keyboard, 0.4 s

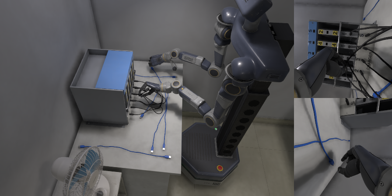R 22 1181 1326, -33 72 61, -89 -2 -46, 11, tips 15 28 124, 15 65 126, 6 44 74, -10 40 66, -21 39 59. L -58 1105 952, -76 54 -37, 63 43 -65, 0, tips 15 -37 124, 16 -58 125, 7 -45 63, -10 -41 56, -22 -42 51. Base. Camera 1234, -1 77 64, 100 2 0

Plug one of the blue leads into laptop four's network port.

R> d1 f37 s3 i2 q1 j1 L> x1
